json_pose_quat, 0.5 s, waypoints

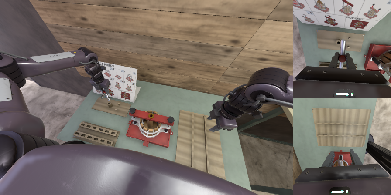R 390 -236 303, 1 0 -100, -99 -11 -1, 50. L 496 422 206, 0 0 -100, 0 -100 0, 23. Base. Camera 126 21 790, 56 15 -82, 26 -97 0
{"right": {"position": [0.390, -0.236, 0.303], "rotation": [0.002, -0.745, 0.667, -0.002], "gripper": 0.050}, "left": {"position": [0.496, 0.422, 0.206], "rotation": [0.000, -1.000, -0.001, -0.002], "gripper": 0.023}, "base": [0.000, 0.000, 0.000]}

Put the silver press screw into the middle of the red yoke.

{"right": {"position": [0.390, -0.237, 0.302]}, "left": {"position": [0.475, 0.244, 0.296], "rotation": [0.001, -1.000, -0.001, -0.001], "gripper": 0.000}}
